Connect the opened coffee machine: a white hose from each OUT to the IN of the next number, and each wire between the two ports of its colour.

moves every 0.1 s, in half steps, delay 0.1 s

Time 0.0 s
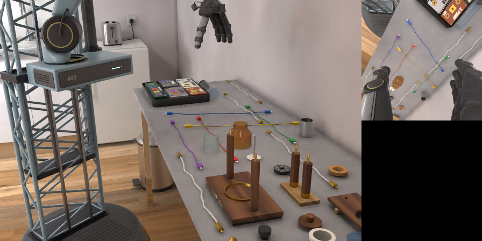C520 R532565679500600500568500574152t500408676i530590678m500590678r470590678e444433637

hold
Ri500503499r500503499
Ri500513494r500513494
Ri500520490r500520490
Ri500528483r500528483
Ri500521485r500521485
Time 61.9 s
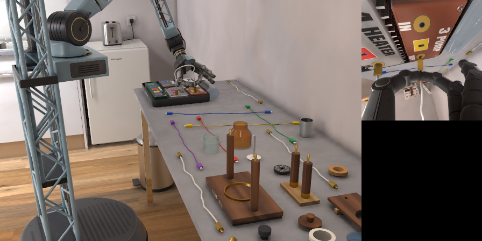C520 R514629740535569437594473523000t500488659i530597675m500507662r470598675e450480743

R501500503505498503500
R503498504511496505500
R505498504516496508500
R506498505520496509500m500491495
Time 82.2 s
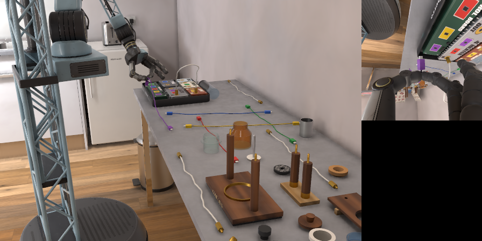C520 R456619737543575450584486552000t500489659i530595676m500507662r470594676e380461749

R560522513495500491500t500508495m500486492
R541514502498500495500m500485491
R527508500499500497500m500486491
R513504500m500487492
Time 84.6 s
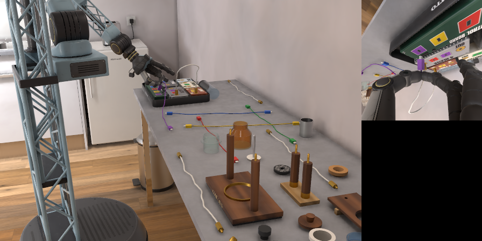C520 R471625739568571482541483590000t500489659i530595676m500507662r470594676e343494762

Ri500502499r500502499
Rr500502499
hold
R496506498
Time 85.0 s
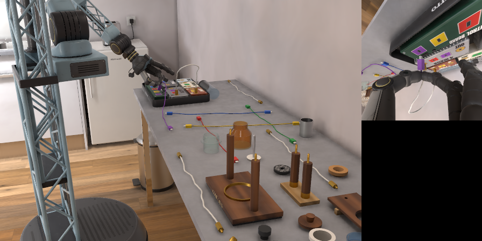C520 R471625739568571482541483590000t500489659i530597675m500507662r470597675e342494762

R492514498
R492518498
R499514497
R506510496
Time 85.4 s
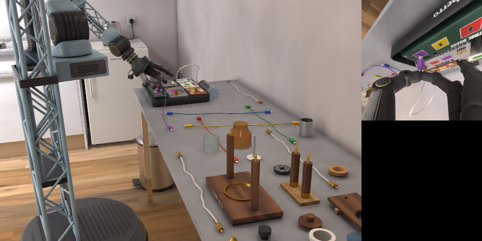C520 R470628739569571482541483590000t500489659i530597675m500507662r470597675e340497762

R511506496
R508506497
R503504499
hold
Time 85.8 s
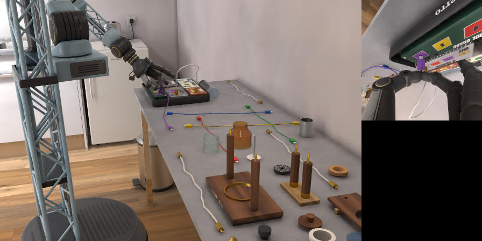C520 R471630738568571482541483590000t500489659i530597675m500507662r470597675e341500764

R497502501
R497502501502500501500
hold
R496500503502500505500i500499500m500490494r500499501
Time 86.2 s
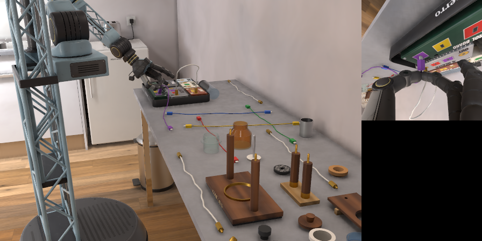C520 R471630739568571483541482589000t500489659i530597675m500507662r470597675e340501764

R496498505501498507500t500506496i500498500m500489493
R493498505502498510500t500507496m500488493r500498501
R491498505502498510500t500508495i500499501m500487492
R492498507502500510500m500486491
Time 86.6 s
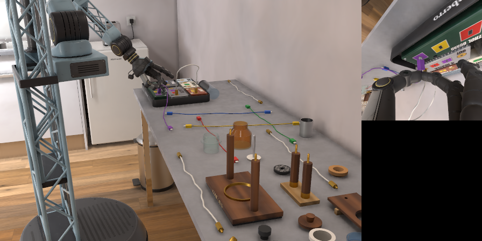C520 R469629740565575484541484590000t500489659i530595675m500507662r470596676e344496763

R495500506501500507500t500509494m500485490r500499500
R493500505500498509500i500499500
R491500505502498510500m500485491
R494500504
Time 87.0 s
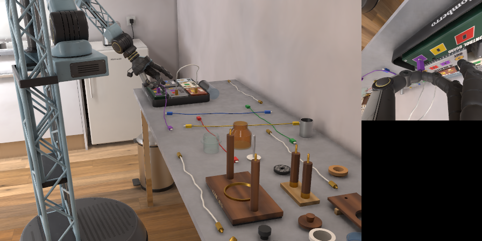C520 R467629741560578485541486590000t500489659i530595676m500507662r470594676e350487761

R499502502501500503500
hold
hold
hold
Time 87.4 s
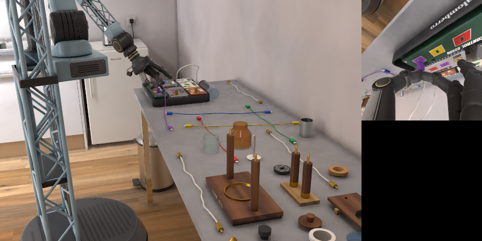C520 R467629742559580486541486590000t500489659i530595676m500507662r470594676e353484761

hold
hold
R501504498t500507495m500487492
R504508497t500506496m500489493
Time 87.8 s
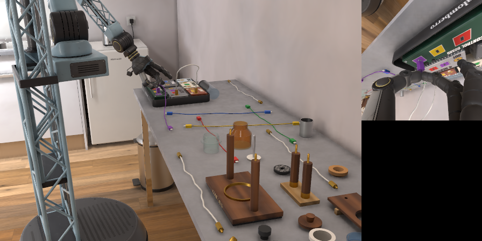C520 R467629741559580486541486590000t500489659i530595676m500507662r470594676e353484761

R504512497t500505497m500490495
R505514498m500491495r500501500
R504516497i500503499m500492496r500503499
R504516497t500504498i500505498r500505498
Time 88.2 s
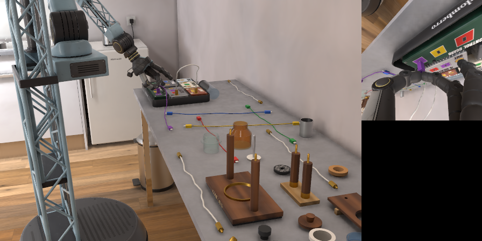C520 R468631741559580486541486590000t500489658i530595676m500507661r470595676e353486762

R503518499i500507497m500493496r500506497
R504516500i500507497r500507497
R502520501i500506497m500493497r500506497
R502522501i500505497r500505497
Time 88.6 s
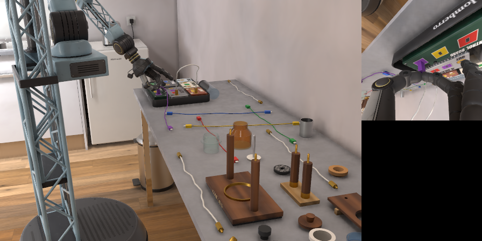C520 R468632740559580486541486590000t500489657i530603673m500508660r470603673e353489763

R501526503i500504497r500504497
R503530504r500504498
R501500503i500503498r500503498
Rr500502499
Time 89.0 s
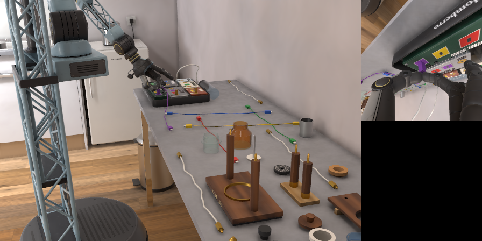C520 R468632740558580486542486590000t500490656i530607670m500509659r470608669e353489763

Ri500502499
hold
hold
hold
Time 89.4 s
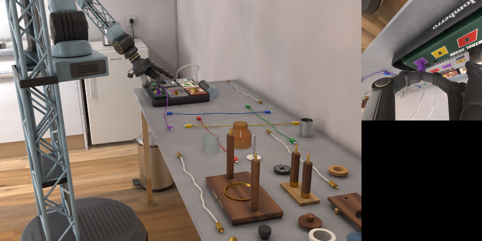C520 R468632741558580486541486590000t500489658i530609668m500507661r470609669e353488763

R499502502
R499498502
R499496502r500501499
R500496500
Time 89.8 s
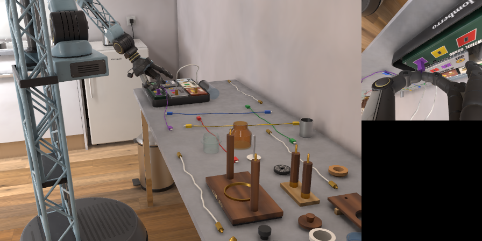C520 R468631741558580486541486590000t500489658i530610668m500507661r470609669e353488762

Ri500501500
hold
hold
Rt500502498i500501499m500495497r500501499
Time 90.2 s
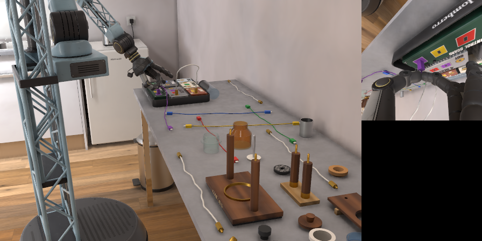C520 R468631741559580486541486590000t500489659i530611668m500507662r470610668e353487762

Rt500497499i500506495m500503498r500507495
Rt500490500i500510492m500511498r500511492
Rt500489500i500512490m500513499r500511492
Ri500509493r500509493
Rr500505496
